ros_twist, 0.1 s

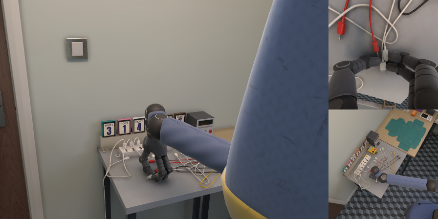R 758 -311 0, 0 0 -100, -100 0 0, 13, tips 0 -17 157, 15 19 158, -15 17 158. Base. Camera 48 349 602, 67 -67 -31, -70 -72 4

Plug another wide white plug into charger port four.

twist: {linear: {x: 0.005, y: 0.031, z: 0.029}, angular: {x: 0.00, y: 0.00, z: 0.00}}
gripper: {position: 0.000}
thumb: {thumb_x: 0.000, thumb_y: 0.000, thumb_z: 0.000}
index: {index_x: 0.000, index_y: 0.000, index_z: 0.000}
middle: {middle_x: 0.000, middle_y: 0.000, middle_z: 0.000}
cmd_vel: {linear: {x: 0.000, y: 0.000}, angular: {z: 0.00}}
